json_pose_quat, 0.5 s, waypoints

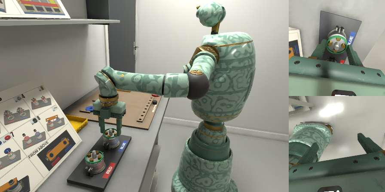R 286 -295 767, 0 0 -100, 28 -96 0, 110. L 306 651 928, 0 0 -100, -97 -25 0, 56. Base. Camera -87 1119 1331, 43 -81 -39, -88 -48 3
{"right": {"position": [0.286, -0.295, 0.767], "rotation": [0.002, 0.990, 0.139, 0.000], "gripper": 0.110}, "left": {"position": [0.306, 0.651, 0.928], "rotation": [0.002, 0.790, -0.613, -0.001], "gripper": 0.056}, "base": [0.000, 0.000, 0.000]}

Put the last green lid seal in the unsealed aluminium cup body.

{"left": {"position": [0.307, 0.651, 0.921], "rotation": [0.001, 0.790, -0.613, -0.001], "gripper": 0.046}}
